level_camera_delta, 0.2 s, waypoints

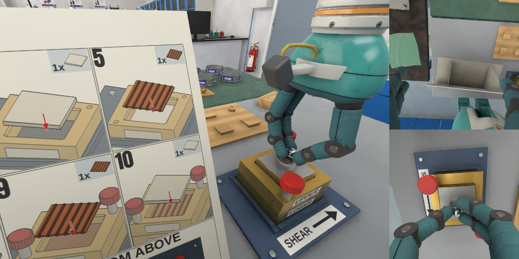R 143 154 182, 1 100 0, -40 0 92, 5, tips 0 -10 145, 12 10 146, -12 14 146. L -353 -169 183, 0 100 0, 91 0 42, 126, tips 0 75 145, 12 -74 147, -12 -74 147. Base. Head -25 33. Camera 256, 0 54 84, 100 0 0

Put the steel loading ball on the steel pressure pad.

R500501501500500500495t500507497i500496499m500492497 L500500500
